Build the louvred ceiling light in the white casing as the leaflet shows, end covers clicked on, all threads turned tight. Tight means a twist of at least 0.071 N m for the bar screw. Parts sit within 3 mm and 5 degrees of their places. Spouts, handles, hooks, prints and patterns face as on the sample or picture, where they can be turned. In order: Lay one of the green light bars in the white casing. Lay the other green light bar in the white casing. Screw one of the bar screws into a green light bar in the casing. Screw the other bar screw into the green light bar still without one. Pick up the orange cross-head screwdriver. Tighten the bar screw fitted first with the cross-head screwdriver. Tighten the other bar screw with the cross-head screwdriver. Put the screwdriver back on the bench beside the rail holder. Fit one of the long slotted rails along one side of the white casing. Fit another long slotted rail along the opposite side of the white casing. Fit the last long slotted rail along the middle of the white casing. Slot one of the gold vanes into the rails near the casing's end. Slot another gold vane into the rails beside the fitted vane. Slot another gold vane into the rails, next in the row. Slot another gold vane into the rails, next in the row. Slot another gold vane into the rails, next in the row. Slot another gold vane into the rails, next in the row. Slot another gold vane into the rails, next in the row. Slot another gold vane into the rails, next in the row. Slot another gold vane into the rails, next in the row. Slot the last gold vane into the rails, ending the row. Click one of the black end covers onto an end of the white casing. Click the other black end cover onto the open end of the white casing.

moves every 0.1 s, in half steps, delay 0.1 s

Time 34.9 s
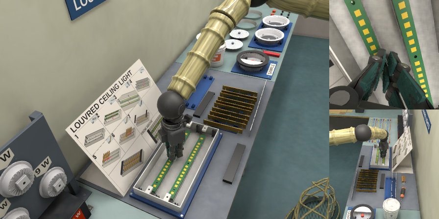C541 R493696408500600500543500410007e567581486

R502498497500528500500
R504498493498560499500
R502498489498582499500e496466469
R501498487500596500500e496462465
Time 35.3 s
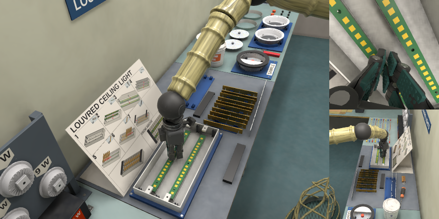C541 R493696407500600499506499400007e567577482

R498498487500604500500
R497498486500606500500
R494498487500608500500e497472463
R493500489500608500500
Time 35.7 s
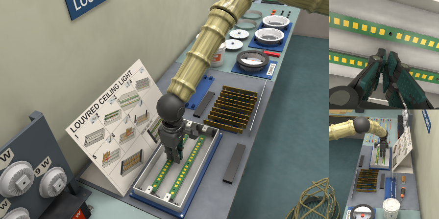C541 R492696404500600500426500433007e566570474

R490500489500610500500
R489500491499612502500
R487500494499614502500e499474457
R488500497500614500500
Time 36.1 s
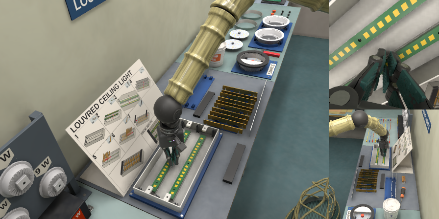C541 R490696403500600500400500501007e565564464

R488500500499614502500
R489500503499612502500
R491500504500614500500e502476452
R491500506500614500500
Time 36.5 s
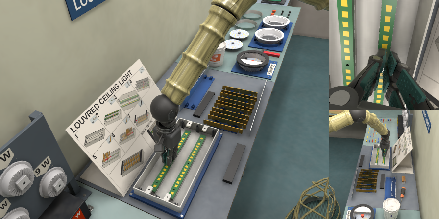C541 R488696405500600500444500583007e565559454

R495500508500614500500
R496500510500614500500
R499500509500614500500
R501500510500614500500e508478441
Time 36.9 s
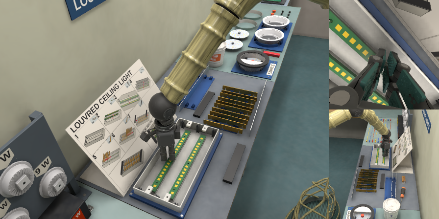C541 R487696407500600499515501599007e567553442

R504500509500606500500e508482446
R506500506501596498500e508486449
R507500507503590499500e508488458
R508500505502588501500e505490480
